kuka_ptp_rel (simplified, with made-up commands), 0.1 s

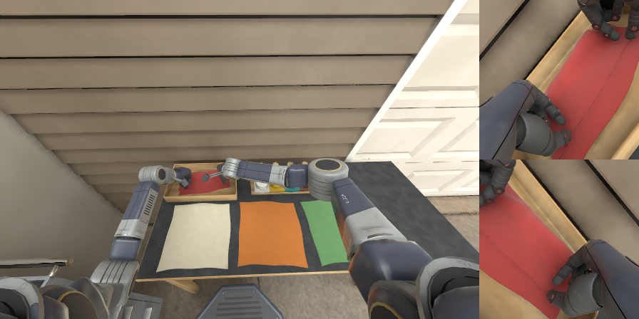R joints 3 70 -101 58 45 -45 57, 599 59 25, 0 0 -100, 94 34 0, 1, tips 15 35 125, 16 58 126, 6 44 74, -10 40 66, -22 39 59. L joints 39 31 -44 76 33 -63 -19, 580 234 23, 0 0 -100, -94 35 0, 0, tips 15 -36 125, 16 -59 125, 6 -44 75, -10 -41 66, -21 -39 59. Torso joints 610. Base. Camera 115 -2 673, 70 -3 -72, -4 -100 0

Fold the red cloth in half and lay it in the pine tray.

R: PTP_REL {A1 -0.41, A2 0.07, A3 0.29, A4 -1.06, A5 0.70, A6 0.34, A7 -0.92}
R: GRIP(0.9)
L: PTP_REL {A1 -0.46, A2 0.61, A3 0.15, A4 -0.76, A5 0.27, A6 0.21, A7 0.06}
